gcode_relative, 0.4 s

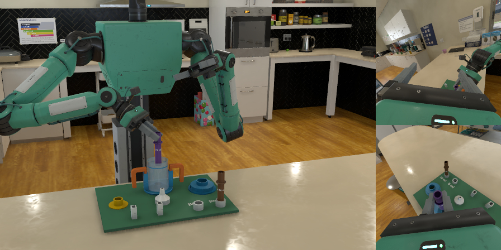R 505 -66 1089, 50 65 -57, 79 -61 0, 20. L 488 59 1298, 52 -85 -7, -78 -45 -43, 110. Base. Camera 1792 -449 1515, -90 34 -28, 36 93 0

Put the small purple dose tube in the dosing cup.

T1 G91 G1 X-1.1 Y-0.2 Z-53.7 A0.0 B0.0 C0.0 S0.0
T2 G91 G1 X0.4 Y0.0 Z-0.2
